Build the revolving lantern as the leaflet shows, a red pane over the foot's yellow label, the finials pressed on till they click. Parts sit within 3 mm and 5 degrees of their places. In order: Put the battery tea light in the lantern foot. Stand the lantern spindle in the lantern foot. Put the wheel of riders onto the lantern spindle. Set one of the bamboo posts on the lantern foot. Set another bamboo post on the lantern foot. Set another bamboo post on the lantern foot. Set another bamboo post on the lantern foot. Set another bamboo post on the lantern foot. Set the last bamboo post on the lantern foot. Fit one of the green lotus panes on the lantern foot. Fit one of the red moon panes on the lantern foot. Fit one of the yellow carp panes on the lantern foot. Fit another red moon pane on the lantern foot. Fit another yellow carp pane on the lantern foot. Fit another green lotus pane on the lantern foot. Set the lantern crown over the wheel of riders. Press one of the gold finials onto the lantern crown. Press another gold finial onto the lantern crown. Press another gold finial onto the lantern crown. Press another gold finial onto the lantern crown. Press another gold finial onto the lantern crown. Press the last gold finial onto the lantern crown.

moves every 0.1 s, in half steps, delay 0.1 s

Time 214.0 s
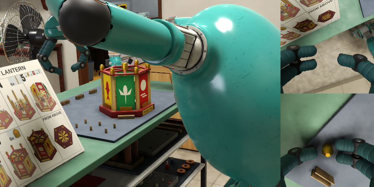C515 R469609692501600497530497405025t500477629i512519630m488519630e535540662 L450549492500600500585500553029t500524630i512477631m488477631e475512425

R500500500t500504500i500495500m500495500
Rt500504500i500495500m500495500
Rt500504500i500495500m500495500
Rt500504500i500495500m500495500
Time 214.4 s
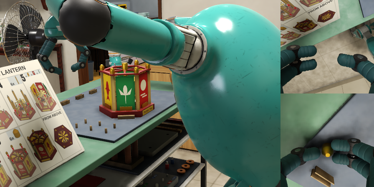C515 R469609692501600497530497405015t500482630i512513630m488514631e535539662 L450549492500600500585500553029t500524630i512477631m488477631e475512425

Rt500504500i500495500m500495500
Rt500499500i500501500m500495500
Rt500501499i500499499m500500499
R500498500t500503498i500497498m500499499
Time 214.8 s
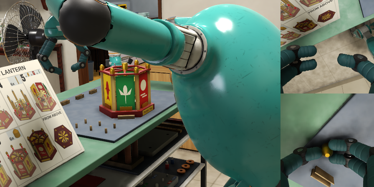C515 R470609692501600497530497405009t500484630i512510631m488509631e535539662 L450549492500600500585500553029t500524630i512477631m488477631e475512425

R500494500m500500499
R500486500m500499499
R501480498m500498499
R501472488
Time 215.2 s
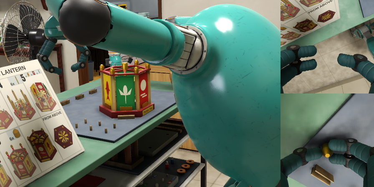C515 R470608692501600497530497405009t500484630i512510631m488509631e536539662 L450549492500600500585500553029t500524630i512477631m488477631e475512425

R501462473
R503448453e528462512
R503436432e526452512
R504432422
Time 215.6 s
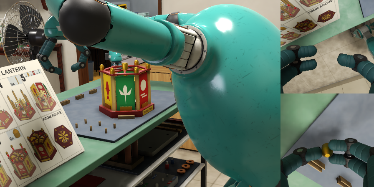C515 R470599686501600497530497405008t500484630i512510631m488509630e540533664 L450549492500600500585500553029t500524630i512477631m488477631e475512425

R505434418t500503498
R505434418496500499500t500504498i500497499
R505436416i500496499m500497499
R504438412
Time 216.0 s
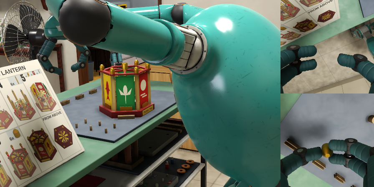C515 R471584669501600496530496405008t500485629i512510631m488509630e544525666 L450549492500600500585500553029t500524630i512477631m488477631e475512425

R507442410499500498500i500496498
R507446409t500503499i500497498m500498499e491468489
R505450408e487468488 Le498502501
R502450407t500502499e482472484
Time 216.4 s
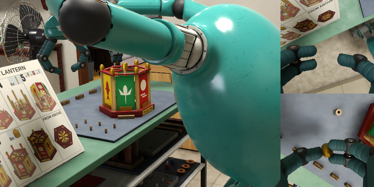C515 R472572649501600496530496405008t500485629i512510631m488509631e544518664 L450549492500600500585500553029t500524630i512477631m488477631e475511425

R500458406497500497500t500503499e474482482
R496462405e471480479
R497482410e467486478
R499494431e474490482
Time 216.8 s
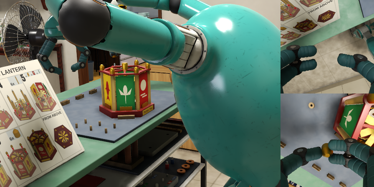C515 R472562628502600494530494405008t500485630i512510631m488509631e539513660 L450549492500600500585500553029t500524630i512477631m488477631e474512425

R499502452
R499506473498500499500
R500504485
R500502494
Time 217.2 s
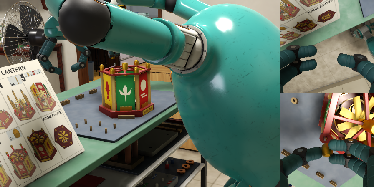C515 R472562616502600494530494405008t500485630i512510631m488509631e534512657 L450549492500600500585500553029t500524630i512477631m488477631e474512425

hold
hold
hold
R504508507
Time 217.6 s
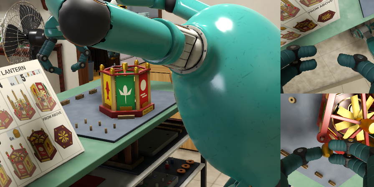C515 R472562615502600494530493405008t500485630i512510631m488509631e534512657 L450549492500600500585500553029t500524630i512477631m488477631e474512425

R508516515
R507520512
R501518502
R500516500
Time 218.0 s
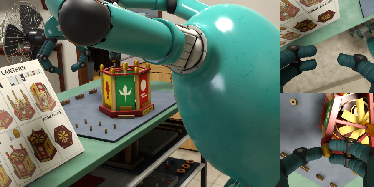C515 R473565618502600493530493405008t500485630i512510631m488509631e535513659 L450549492500600500585500553029t500524630i512477631m488477631e474512425

R500514500
R500512500
R500508500
R500504500
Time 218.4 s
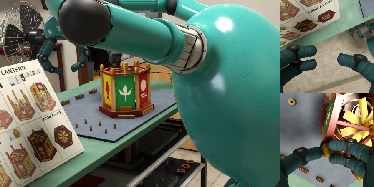C515 R473568617502600494530493405008t500485630i512510631m488509631e535515659 L450549492500600500585500553029t500524630i512477631m488477631e474512425

hold
hold
R500502500t500504498i500496498m500497498
Rt500508496i500493497m500494497
R500504500t500512493i500490494m500491494
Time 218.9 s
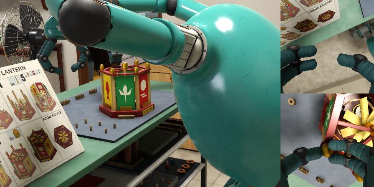C515 R473569617502600494530493405008t500485630i512510631m488509630e535515659 L450549492500600500585500553029t500524630i512477631m488477631e474512425

Rt500513492i500488493m500490494
R500508500t500513492m500489494
R500512500
R500516500t500515491i500486492m500488493
R500520500t500517489i500485491m500487492
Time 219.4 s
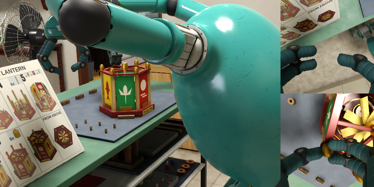C515 R473569617502600494530493405007t500486629i512510631m488508630e535515659 L450549492500600500585500553029t500524630i512477631m488477631e474512425

R502522501t500518488i500483490m500486491
R501518502
R501512502i500484491m500486492
R501504502
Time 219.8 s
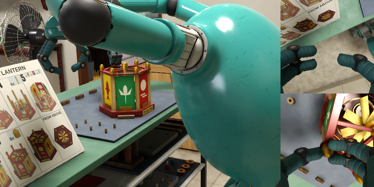C515 R473569617501600494530494405007t500486629i512510630m488508630e535516659 L450549492500600500585500553029t500524630i512477631m488477631e474512425

R500498500
R500492500
Rt500517489i500485491
Rt500514492i500487493m500489494
